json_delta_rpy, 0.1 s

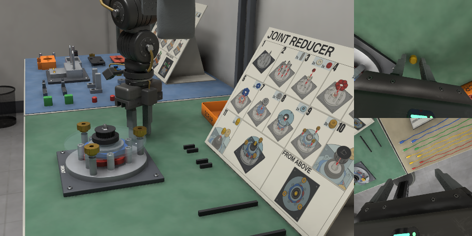R 517 -350 370, 0 0 -100, 0 -100 0, 110. L 538 308 17, 0 0 -100, 77 64 0, 36. Base. Camera 481 -652 398, 14 93 -34, 99 -15 1

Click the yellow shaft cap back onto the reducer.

{}
